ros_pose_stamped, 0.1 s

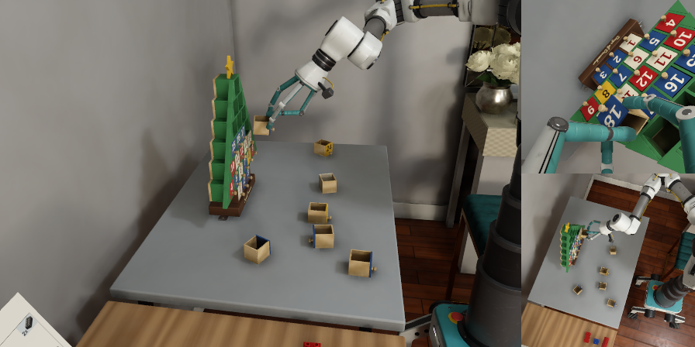R 633 -166 203, 62 2 -79, 78 15 61, 45, tips 0 30 179, 25 13 202, -26 13 201. Camera 515 976 653, 12 -88 -47, -99 -12 -5
pose: {position: {x: 0.6334, y: -0.1656, z: 0.2030}, orientation: {x: 0.615, y: 0.718, z: 0.221, w: 0.241}}
gripper: {position: 0.0447}
thumb: {thumb_x: 0.0000, thumb_y: 0.0297, thumb_z: 0.1794}
index: {index_x: 0.0247, index_y: 0.0129, index_z: 0.2016}
middle: {middle_x: -0.0256, middle_y: 0.0130, middle_z: 0.2015}

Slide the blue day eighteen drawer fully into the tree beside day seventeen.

pose: {position: {x: 0.6422, y: -0.1646, z: 0.2022}, orientation: {x: 0.642, y: 0.685, z: 0.246, w: 0.240}}
gripper: {position: 0.0297}
thumb: {thumb_x: 0.0000, thumb_y: 0.0294, thumb_z: 0.1796}
index: {index_x: 0.0167, index_y: 0.0114, index_z: 0.2002}
middle: {middle_x: -0.0177, middle_y: 0.0114, middle_z: 0.2002}
